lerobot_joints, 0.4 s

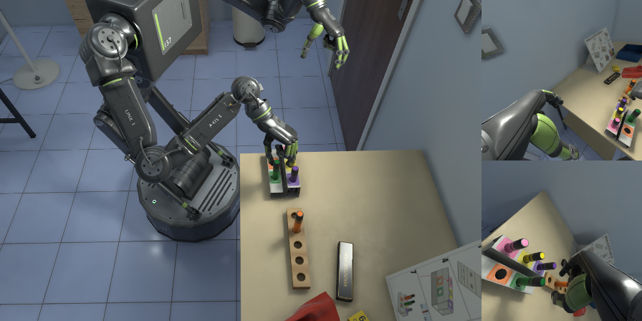R joints 46 29 -49 113 15 -98 24, 518 -168 150, 14 -41 -90, 96 28 2, 19, tips 15 23 124, 15 71 125, 6 44 74, -10 40 66, -21 39 60. L joints 47 25 -18 114 46 -101 48, 507 128 276, -1 -43 -90, -100 2 0, 88, tips 15 5 124, 24 -98 125, 6 -98 125, -9 -40 66, -21 -39 60. Torso joints 424. Base. Camera 710 -725 967, -29 51 -81, 89 46 -3
{"right_j1.pos": 46.1, "right_j2.pos": 29.4, "right_j3.pos": -49.3, "right_j4.pos": 113.2, "right_j5.pos": 14.7, "right_j6.pos": -98.5, "right_j7.pos": 23.9, "right_grip.pos": 20, "right_thumb_x.pos": 14.8, "right_thumb_y.pos": 23.3, "right_thumb_z.pos": 124.0, "right_index_x.pos": 15.4, "right_index_y.pos": 70.8, "right_index_z.pos": 125.4, "right_middle_x.pos": 6.0, "right_middle_y.pos": 43.5, "right_middle_z.pos": 73.9, "right_ring_x.pos": -9.7, "right_ring_y.pos": 40.4, "right_ring_z.pos": 66.2, "right_little_x.pos": -21.0, "right_little_y.pos": 39.1, "right_little_z.pos": 59.7, "left_j1.pos": 46.9, "left_j2.pos": 24.9, "left_j3.pos": -18.2, "left_j4.pos": 114.4, "left_j5.pos": 46.5, "left_j6.pos": -100.6, "left_j7.pos": 48.0, "left_grip.pos": 92, "left_thumb_x.pos": 14.9, "left_thumb_y.pos": 4.5, "left_thumb_z.pos": 124.1, "left_index_x.pos": 23.9, "left_index_y.pos": -98.4, "left_index_z.pos": 125.1, "left_middle_x.pos": 6.4, "left_middle_y.pos": -98.4, "left_middle_z.pos": 125.5, "left_ring_x.pos": -9.5, "left_ring_y.pos": -39.8, "left_ring_z.pos": 66.2, "left_little_x.pos": -21.1, "left_little_y.pos": -38.6, "left_little_z.pos": 59.9, "t1.pos": 423.8, "forward.pos": 0.0, "left.pos": 0.0, "turn_left.pos": 0.0}

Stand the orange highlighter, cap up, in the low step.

{"right_j1.pos": 50.2, "right_j2.pos": 34.6, "right_j3.pos": -43.2, "right_j4.pos": 100.2, "right_j5.pos": 23.9, "right_j6.pos": -86.3, "right_j7.pos": 12.1, "right_grip.pos": 19, "right_thumb_x.pos": 15.0, "right_thumb_y.pos": 23.6, "right_thumb_z.pos": 124.0, "right_index_x.pos": 15.3, "right_index_y.pos": 70.7, "right_index_z.pos": 125.3, "right_middle_x.pos": 6.0, "right_middle_y.pos": 43.7, "right_middle_z.pos": 74.0, "right_ring_x.pos": -10.0, "right_ring_y.pos": 40.4, "right_ring_z.pos": 65.6, "right_little_x.pos": -20.7, "right_little_y.pos": 38.9, "right_little_z.pos": 59.8, "left_j1.pos": 46.9, "left_j2.pos": 24.9, "left_j3.pos": -18.2, "left_j4.pos": 114.4, "left_j5.pos": 46.5, "left_j6.pos": -100.7, "left_j7.pos": 48.0, "left_grip.pos": 92, "left_thumb_x.pos": 14.7, "left_thumb_y.pos": 4.5, "left_thumb_z.pos": 124.1, "left_index_x.pos": 24.4, "left_index_y.pos": -97.9, "left_index_z.pos": 125.1, "left_middle_x.pos": 6.4, "left_middle_y.pos": -98.5, "left_middle_z.pos": 125.5, "left_ring_x.pos": -9.5, "left_ring_y.pos": -39.8, "left_ring_z.pos": 66.3, "left_little_x.pos": -20.9, "left_little_y.pos": -38.6, "left_little_z.pos": 59.9, "t1.pos": 423.8, "forward.pos": 0.1, "left.pos": 0.0, "turn_left.pos": 0.0}
